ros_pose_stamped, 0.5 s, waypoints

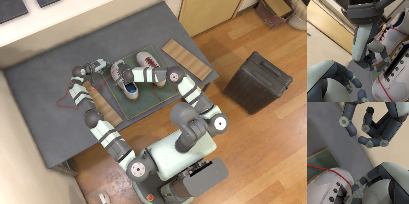R 628 11 875, 8 -14 -99, 100 3 7, 5, tips 13 27 104, 13 52 105, 5 37 63, -8 33 56. L 658 86 914, 5 -31 -95, -26 91 -31, 0, tips 15 -30 91, 16 -48 92, 5 -36 63, -8 -34 56. Base. Camera -30 280 2260, 27 -23 -94, -51 -86 6
right_pose: {position: {x: 0.6281, y: 0.0109, z: 0.8753}, orientation: {x: 0.695, y: 0.714, z: -0.023, w: 0.076}}
right_gripper: {position: 0.0048}
right_thumb: {thumb_x: 0.0129, thumb_y: 0.0269, thumb_z: 0.1040}
right_index: {index_x: 0.0129, index_y: 0.0519, index_z: 0.1052}
right_middle: {middle_x: 0.0051, middle_y: 0.0367, middle_z: 0.0627}
right_ring: {ring_x: -0.0085, ring_y: 0.0333, ring_z: 0.0559}
left_pose: {position: {x: 0.6581, y: 0.0864, z: 0.9137}, orientation: {x: -0.133, y: 0.978, z: -0.158, w: 0.004}}
left_gripper: {position: 0.0000}
left_thumb: {thumb_x: 0.0146, thumb_y: -0.0303, thumb_z: 0.0907}
left_index: {index_x: 0.0158, index_y: -0.0484, index_z: 0.0917}
left_middle: {middle_x: 0.0054, middle_y: -0.0362, middle_z: 0.0626}
left_ring: {ring_x: -0.0084, ring_y: -0.0337, ring_z: 0.0560}
base: {forward: 0.0000, left: 0.0000, turn_left: 0.000}

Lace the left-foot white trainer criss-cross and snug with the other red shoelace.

right_pose: {position: {x: 0.6279, y: 0.0097, z: 0.8737}, orientation: {x: 0.696, y: 0.714, z: -0.023, w: 0.076}}
right_thumb: {thumb_x: 0.0130, thumb_y: 0.0267, thumb_z: 0.1040}
right_index: {index_x: 0.0125, index_y: 0.0523, index_z: 0.1053}
right_middle: {middle_x: 0.0050, middle_y: 0.0366, middle_z: 0.0627}
right_ring: {ring_x: -0.0085, ring_y: 0.0333, ring_z: 0.0560}
left_pose: {position: {x: 0.6584, y: 0.0862, z: 0.9134}, orientation: {x: -0.133, y: 0.978, z: -0.158, w: 0.004}}
left_thumb: {thumb_x: 0.0147, thumb_y: -0.0301, thumb_z: 0.0907}
left_middle: {middle_x: 0.0054, middle_y: -0.0360, middle_z: 0.0618}
left_ring: {ring_x: -0.0084, ring_y: -0.0334, ring_z: 0.0553}
